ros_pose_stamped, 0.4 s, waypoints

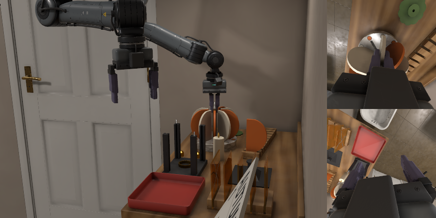R 160 -350 1120, 0 0 -100, -78 -62 0, 94. L 246 289 938, 0 0 -100, 98 18 0, 12. Base. Camera 542 -1247 1310, -31 92 -23, 95 31 -3
right_pose: {position: {x: 0.1601, y: -0.3504, z: 1.1196}, orientation: {x: 0.900, y: -0.435, z: 0.001, w: 0.001}}
right_gripper: {position: 0.0940}
left_pose: {position: {x: 0.2461, y: 0.2887, z: 0.9382}, orientation: {x: 0.638, y: 0.770, z: 0.002, w: 0.000}}
left_gripper: {position: 0.0116}
base: {forward: 0.0000, left: 0.0000, turn_left: 0.000}

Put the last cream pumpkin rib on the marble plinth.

right_pose: {position: {x: 0.1601, y: -0.3503, z: 1.1196}, orientation: {x: 0.900, y: -0.435, z: 0.001, w: 0.001}}
left_pose: {position: {x: 0.2466, y: 0.2882, z: 0.9282}, orientation: {x: 0.642, y: 0.767, z: 0.001, w: 0.002}}
left_gripper: {position: 0.0000}
base: {forward: -0.0003, left: 0.0000, turn_left: 0.000}
